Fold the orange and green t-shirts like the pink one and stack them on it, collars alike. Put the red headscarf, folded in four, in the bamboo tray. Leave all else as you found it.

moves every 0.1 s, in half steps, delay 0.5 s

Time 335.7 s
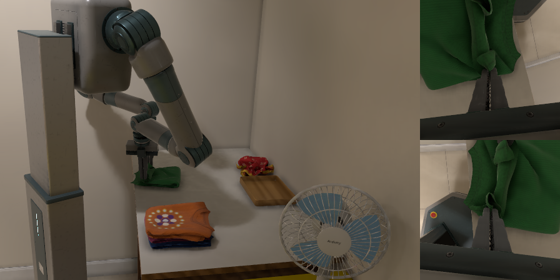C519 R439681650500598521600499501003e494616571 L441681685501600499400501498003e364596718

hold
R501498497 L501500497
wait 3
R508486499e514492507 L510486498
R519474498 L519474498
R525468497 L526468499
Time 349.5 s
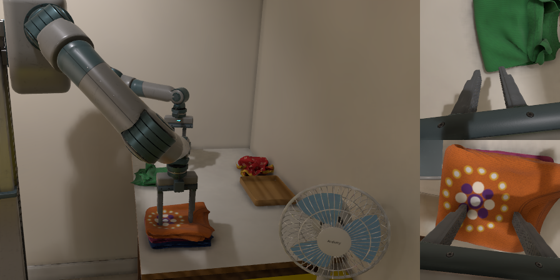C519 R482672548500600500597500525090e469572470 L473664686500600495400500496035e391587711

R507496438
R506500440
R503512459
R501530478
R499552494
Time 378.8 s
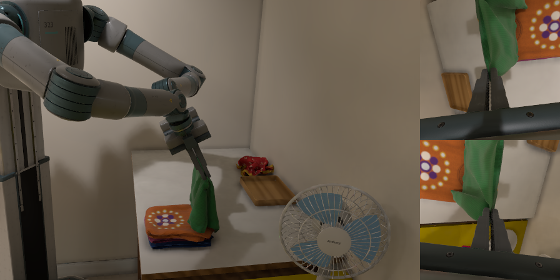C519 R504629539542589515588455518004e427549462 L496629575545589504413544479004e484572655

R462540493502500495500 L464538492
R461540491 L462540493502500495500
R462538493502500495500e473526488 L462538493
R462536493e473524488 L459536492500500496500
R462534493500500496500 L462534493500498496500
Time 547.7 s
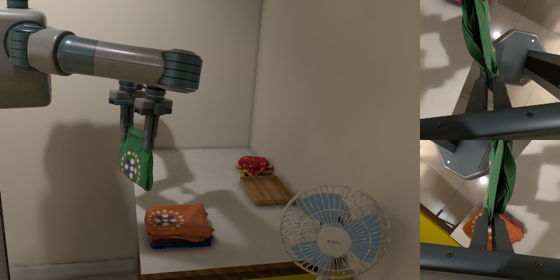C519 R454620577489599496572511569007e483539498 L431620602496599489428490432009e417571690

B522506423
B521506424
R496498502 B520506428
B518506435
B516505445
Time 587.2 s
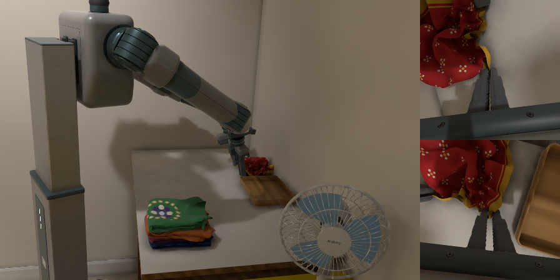C519 R551687687522596519535510407011e527591595 L545687720525597498405524479003e451586707

hold
hold
hold
R499496498
hold
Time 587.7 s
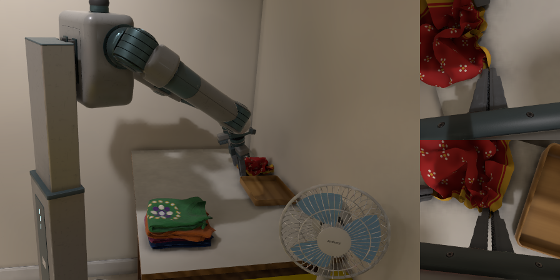C519 R551687687522596518535510407002e527591595 L545687720525597498405524479001e451586707

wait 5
L494496496
R497496497
L492496497
hold
L495496498
R499498498
hold
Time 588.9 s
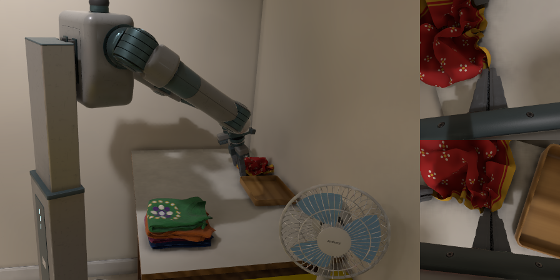C519 R551687687523596518535509407002e527591595 L545687719525597498405524479001e451586708

R497490497500498500500 L495486498502498499500
R491478495500496500500 L492476497e490486518
R490470493499494498500 L488468497501498497500e484482532
R489466490499492498500 L487466495501498497500
R488468488497492499500 L485464496
R488466488497492499500 L484464494499498498500
R488466488497492499500 L482464495499498498500
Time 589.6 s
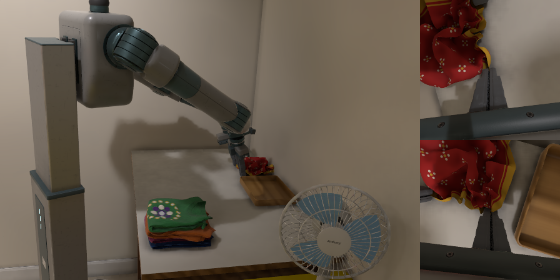C519 R551687687522596518536509407002e527591594 L545687719525597498405524479001e449586710

R487464486499492498500 L480464496501496497500
R487464486499492498500 L481462493
R488464483497492499500 L480462494
R485462482496488500500e519476489 L480462494499496498500
R485462481495482498500 L478462495499494498500
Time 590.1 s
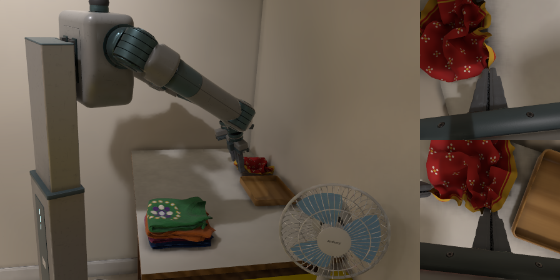C519 R549680685523596518541508409002e531588591 L542680719527596499406526477001e444582719

R486460480494478496500 L477460493499492498500
R486460478493476494500 L475458489500492500500
R484460474491476495500 L475458487500492500500
R485460472491476495500 L474458486500492500500
R485458467492476497500 L471458485499492498500
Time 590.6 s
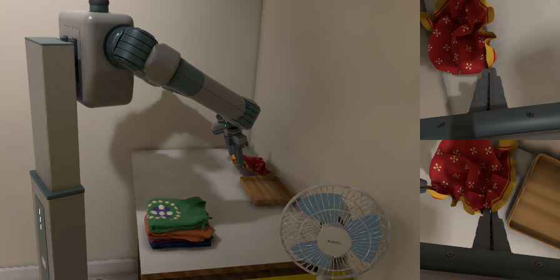C519 R546672682522596519548506412002e536584587 L538672718528596501407528475001e438579726

R485458467494476496500 L468458484499492498500
R486456465494476496500 L468458482499492498500e479480523
R482456464492476497500 L468456482498492501500
R483456462491476495500e521462479 L465456481498492501500
R482456460491476495500 L464454479498492501500
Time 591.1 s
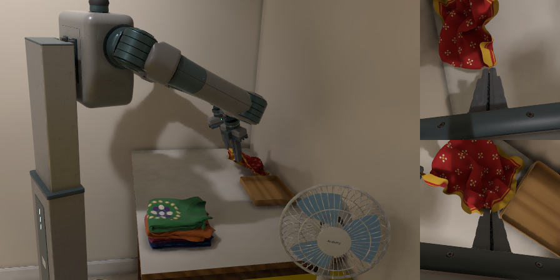C519 R543664677523596518563499422002e540578582 L533663716529596503409529469001e432575732

R483456457491476495500 L461454478500492500500
R482452455492476497500 L462454475499492498500
R483452453492476497500 L461452476499492498500
R482452451494476496500 L458452475500492500500
R481452449491476495500 L458450475500492500500
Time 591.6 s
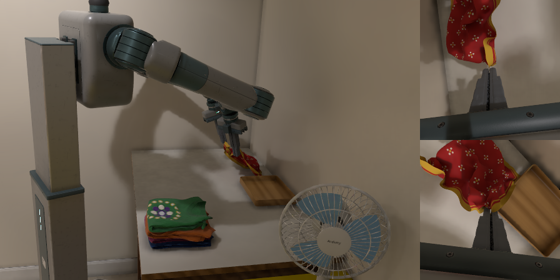C519 R540654669523596517576493435002e545571576 L526654712530595504411529464001e426571737

R480452452491476495500 L458454475500492500500
R486464465 L469466481
R492482482497492499500
hold
hold
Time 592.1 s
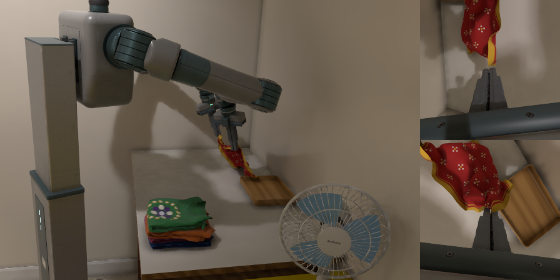C519 R536644659523596516586488451002e549564569 L518644707531595506414530458001e421567741

hold
hold
hold
L499498498
hold
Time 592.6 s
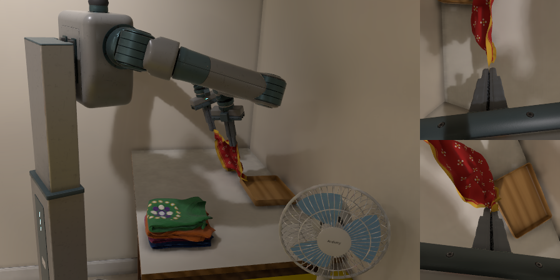C519 R534639654523596515590485459002e551561566 L513639705531595507415530456001e419566742

R499498498
hold
L499498498
hold
hold
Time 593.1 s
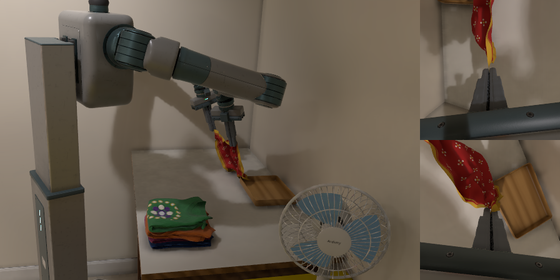C519 R534639654523596515590485459002e551561566 L513639705530595506415530456001e419566742

hold
R498486490497492499500 L499486494
R498472481495484498500 L500472487501502502500
R499462474492478497500 L501462482501504502500
R498460472492478497500 L501460482502506504500
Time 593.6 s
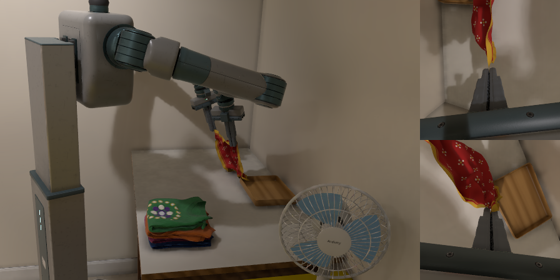C519 R534639654523596515590485459002e551561566 L513639705530595506415530456001e419566742

R498462472492478497500e508464490 L501462484502506504500
R498462472492478497500e508460490 L501462484502506504500
R498462472490478498500 L501460484503506501500
R498462472490478498500 L501460482503506501500
R498462472492480497500 L501460482
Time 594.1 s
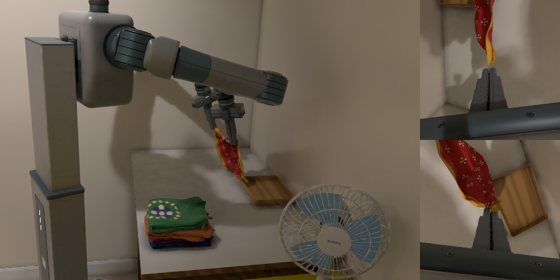C519 R534635651523596515593482468002e552557564 L514635703530595506415530457001e421563742

R498460472492478497500 L501462482502504504500
R498460472492478497500 L501462484502504504500
R497460473491478495500 L501462484502506504500
R497462473491480495500 L501460484501506502500
R497462473492478497500 L501462482503506501500
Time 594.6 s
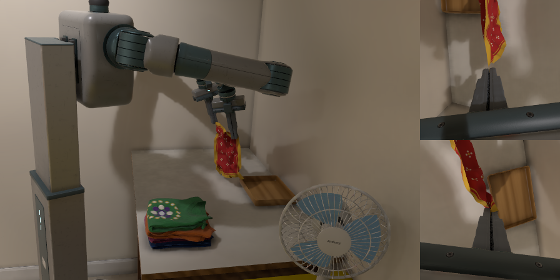C519 R534627645523597512597479485002e554548560 L514627700529596507412529462001e425559742

R498462472490478498500 L501462482503506501500
R498462472490478498500 L501460482503506503500e520470495
R498462472492478497500 L501460484502506504500
R497462473492478497500 L500462485502504504500
R497460473492478497500 L500462485502504504500
